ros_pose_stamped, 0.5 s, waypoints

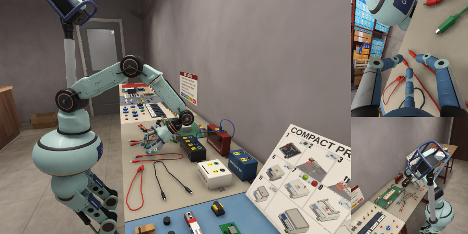R 319 -203 54, -80 12 -59, 58 -9 -81, 31, tips 0 -24 147, 21 12 147, -20 12 147. Base. Camera 242 -1034 499, 25 91 -33, 96 -27 -1
pose: {position: {x: 0.3185, y: -0.2026, z: 0.0541}, orientation: {x: -0.678, y: -0.580, z: 0.296, w: 0.341}}
gripper: {position: 0.0314}
thumb: {thumb_x: 0.0000, thumb_y: -0.0238, thumb_z: 0.1467}
index: {index_x: 0.0207, index_y: 0.0120, index_z: 0.1466}
middle: {middle_x: -0.0202, middle_y: 0.0120, middle_z: 0.1468}
base: {forward: 0.0000, left: 0.0000, turn_left: 0.000}

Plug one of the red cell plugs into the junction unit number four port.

pose: {position: {x: 0.2963, y: -0.1955, z: 0.0276}, orientation: {x: -0.656, y: -0.604, z: 0.309, w: 0.331}}
gripper: {position: 0.0039}
thumb: {thumb_x: 0.0000, thumb_y: -0.0099, thumb_z: 0.1427}
index: {index_x: 0.0052, index_y: 0.0035, index_z: 0.1407}
middle: {middle_x: -0.0040, middle_y: 0.0026, middle_z: 0.1409}
